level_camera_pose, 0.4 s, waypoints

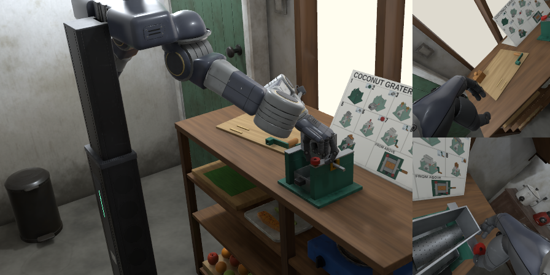R 261 721 1354, -1 100 0, 87 1 -49, 39, tips 8 16 124, 24 70 125, 6 70 125, -10 40 66, -22 39 60. L -149 562 1889, 1 100 0, -96 1 -29, 33, tips 15 -23 124, 23 -71 126, 7 -71 126, -10 -41 66, -21 -39 60. Base. Camera 870, -4 42 91, 99 10 0
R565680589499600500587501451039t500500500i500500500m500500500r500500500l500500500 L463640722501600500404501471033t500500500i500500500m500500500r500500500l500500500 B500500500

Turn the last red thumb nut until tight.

R558680586500600500587500450032t508508500m500501500 L464641723500600500404500471033m500501500r500500499 B501500500
